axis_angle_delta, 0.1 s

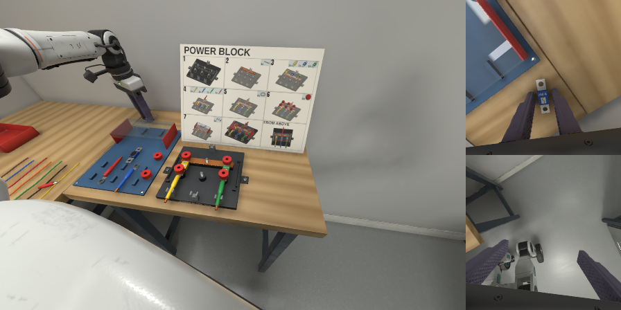R 331 -328 186, 0 0 -100, -36 -93 0, 128. L 503 596 15, 9 -2 -100, 19 98 0, 32. Base. Camera 143 34 365, 63 30 -71, 43 -90 0

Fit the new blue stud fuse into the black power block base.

right position: 0.0 0.0 0.0
left position: 0.0 0.0 0.0; gripper: 0.0
base: 0.0 0.0 0.0
